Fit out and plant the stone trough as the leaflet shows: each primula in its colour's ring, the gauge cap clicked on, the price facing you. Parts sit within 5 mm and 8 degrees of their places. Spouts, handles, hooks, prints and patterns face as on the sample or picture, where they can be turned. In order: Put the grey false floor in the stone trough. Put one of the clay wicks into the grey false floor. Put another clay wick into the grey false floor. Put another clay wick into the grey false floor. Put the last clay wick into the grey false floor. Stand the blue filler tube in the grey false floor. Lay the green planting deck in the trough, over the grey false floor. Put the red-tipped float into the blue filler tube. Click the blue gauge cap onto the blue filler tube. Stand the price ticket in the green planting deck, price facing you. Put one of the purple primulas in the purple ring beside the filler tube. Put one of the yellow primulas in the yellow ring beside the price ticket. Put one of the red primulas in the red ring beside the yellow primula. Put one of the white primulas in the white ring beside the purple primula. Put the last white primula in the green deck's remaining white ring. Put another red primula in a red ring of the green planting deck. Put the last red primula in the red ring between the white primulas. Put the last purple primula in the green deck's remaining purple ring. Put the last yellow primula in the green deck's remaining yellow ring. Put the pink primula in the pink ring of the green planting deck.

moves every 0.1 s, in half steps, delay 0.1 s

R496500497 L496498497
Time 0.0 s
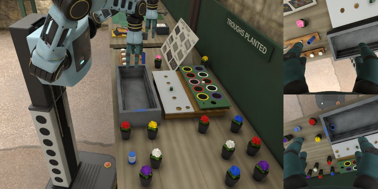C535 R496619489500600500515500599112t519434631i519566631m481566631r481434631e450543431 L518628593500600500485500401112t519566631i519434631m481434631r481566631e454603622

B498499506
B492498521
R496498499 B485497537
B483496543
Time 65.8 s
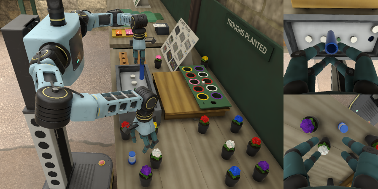C535 R506674415500600500440500580048t519467631i519532631m481532631r481468631e443598376 L500652539500600501513501401021t519520630i519483631m481493631r481504631e469615606

L490518357497500501500e583488396
L490520357e574494389
L490522357
L491526361
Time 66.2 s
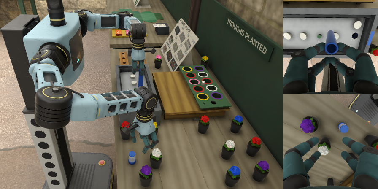C535 R506674415500600500440500580048t519467631i519532631m481532631r481468631e443598376 L499655515499600501513501401021t519520630i519483631m481493631r481504631e482613588

L492528370
L493532389
L492532410
L494532439
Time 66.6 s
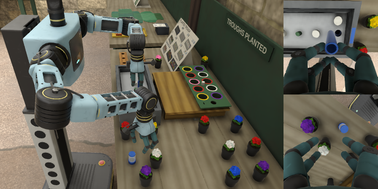C535 R506674415500600500440499580048t519467631i519532631m481532631r481468631e443598376 L498660496499600501513501401021t519520630i519483631m481493631r481504631e487615571

L497530463
hold
hold
L498504499
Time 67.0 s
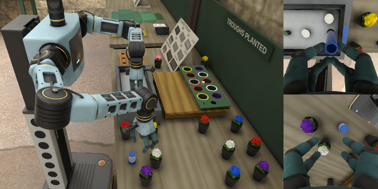C535 R506674415500600500440499580048t519467631i519532631m481532631r481468631e443598376 L497664491499600500513500401021t519520630i519483631m481493631r481504631e488616567

hold
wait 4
L497498503
L498498506
hold
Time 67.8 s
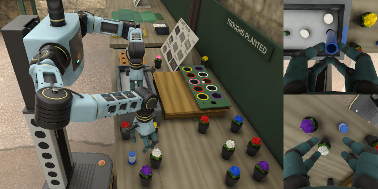C535 R506674415500600500440499580048t519467631i519532631m481532631r481468631e443598376 L497664491499600500513500401021t519520630i519483631m481493631r481504631e488617567

hold
hold
hold
L497510503
L494522505499500497500
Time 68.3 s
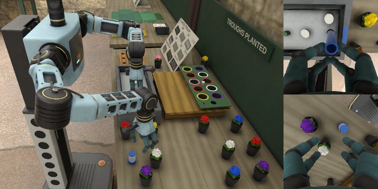C535 R506674415500600500440499580048t519467631i519532631m481532631r481468631e443598376 L497664492499600500513500401021t519520630i519483631m481493631r481504631e488617567

L494534505
L496540505
L499544504
L499546504
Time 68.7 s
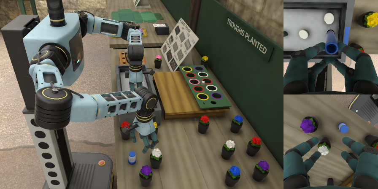C535 R506674415500600500440499580048t519467631i519532631m481532631r481468631e443598376 L497669492500600499513499401021t519520630i519483631m481493631r481504631e487619568

L497544503
L497538503
L497526501
hold
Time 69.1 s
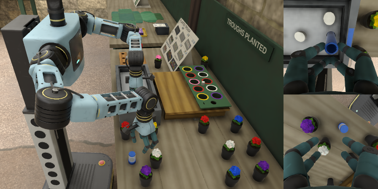C535 R506674415500600500440499580048t519467631i519532631m481532631r481468631e443598376 L497676492500600499513499401021t519520630i519483631m481493631r481504631e486622568

hold
hold
hold
Lt500496499i500507498m500507497r500493497
Lt500501500i500501500m500501500r500501500
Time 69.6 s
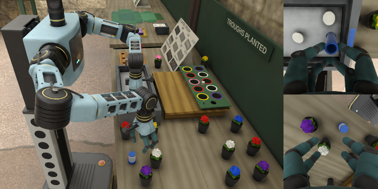C535 R506674415500600500440499580048t519467631i519532631m481532631r481468631e443598376 L497678492500600499513499401021t519520630i519482631m481493631r481504631e486622568

Lt500502500i500498500m500498500r500502500
Lt500504500i500496500m500496500r500504500
Lt500510500i500490500m500485500r500514500
Lm500483500r500519500
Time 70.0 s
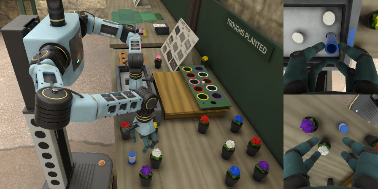C535 R506674415500600500440499580048t519467631i519532631m481532631r481468631e443598376 L497678492500600499513499401031t519525631i519478631m481488631r481510631e486622568

Lt500503500i500496500
Lt500497501
hold
hold
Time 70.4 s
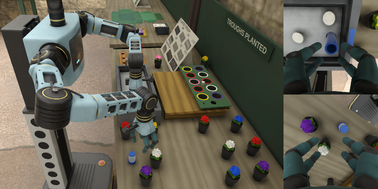C535 R506674415500600500440499580048t519467631i519532631m481532631r481468631e443598376 L497678492500600499513499401038t519528631i519473631m481475631r481525631e486622568

L497492501t500499500
L497484501
L497470503
L497452503
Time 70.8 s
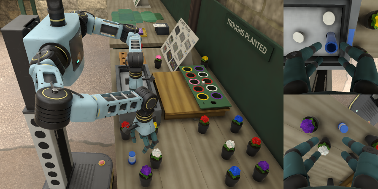C535 R506674415500600500440499580048t519467631i519532631m481532631r481468631e443598376 L497675492500600499513499401036t519526631i519474631m481474631r481526631e486622568

L497442503
L499444502
L499458502
hold
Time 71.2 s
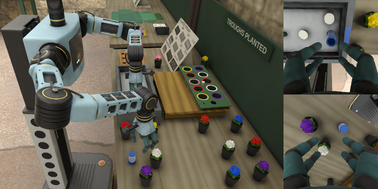C535 R506674415500600500440499580048t519467631i519532631m481532631r481468631e443598376 L497667492501600499513499401036t519526631i519474631m481474631r481526631e487618568

hold
hold
hold
hold
B501504496
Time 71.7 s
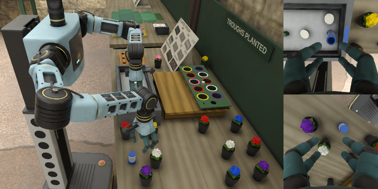C535 R506674415500600500440499580048t519467631i519532631m481532631r481468631e443598376 L497666492500600499513499401036t519526631i519474631m481474631r481526631e487617568

B505514485
B511528471
B516540458
B520548450
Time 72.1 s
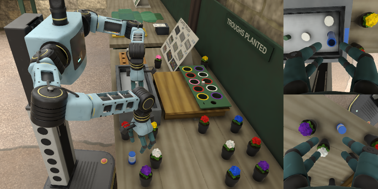C535 R503674416500600501445499583048t519467631i519532631m481532631r481468631e440598381 L499666493501600500507500400036t519526631i519474631m481474631r481526631e493617571

B521551447
B520548449
L495498495 B517541456
B512529468
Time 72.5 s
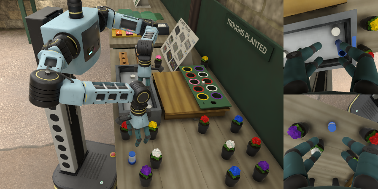C535 R500674425500600500460500592048t519467631i519532631m481532631r481468631e429598400 L509666501500600499490499401036t519526631i519474631m481474631r481526631e517617577

B506515484
hold
hold
hold
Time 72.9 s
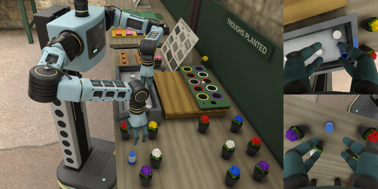C535 R499674425500600500463500593048t519467631i519532631m481532631r481468631e428598403 L510666501500600499487499401036t519526631i519474631m481474631r481526631e521617577

hold
hold
hold
hold
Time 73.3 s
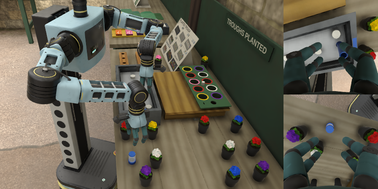C535 R499674425500600500462499593048t519467631i519532631m481532631r481468631e428598403 L510666501500600499487499401036t519526631i519474631m481474631r481526631e521617577

hold
hold
hold
hold
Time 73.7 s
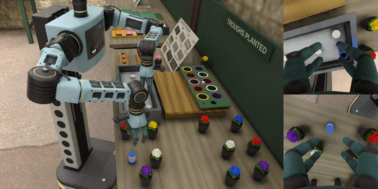C535 R499674425500600501463499593048t519467631i519532631m481532631r481468631e428598403 L510666501500600499487499401036t519526631i519474631m481474631r481526631e521617577

R500510502 L516500513500498500500t500498500i500501500m500501500r500498500
R500524500 L535500521500496498500t500493498i500509498m500509498r500490498
R502548498e516516501 L567502539500494498500t500497500i500503500m500503500r500497500
R502566500498498500500e520522501 L594504552500492496500t500493498i500511497m500511497r500489497
